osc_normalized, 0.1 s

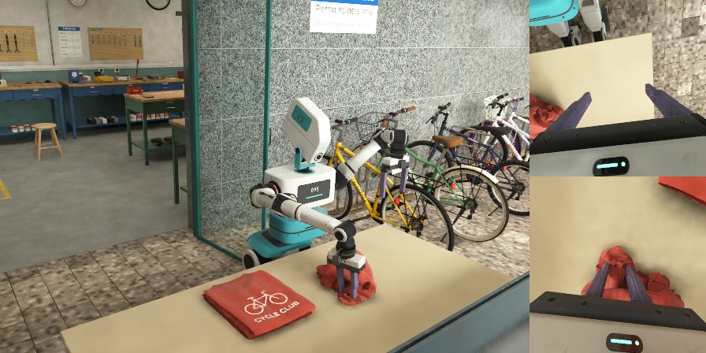R 636 -255 830, -1 17 -99, -97 -24 -4, 41. L 394 253 1054, 0 0 -100, 0 100 0, 128. Base. Camera 1660 -1396 1741, -77 56 -30, 58 81 2

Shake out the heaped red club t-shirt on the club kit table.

[-0.001, 0.000, 0.002, 0.000, 0.000, 0.000, 0.41, 0.000, 0.000, 0.000, 0.000, 0.000, 0.000, -1.00, 0.000, 0.000, 0.000]
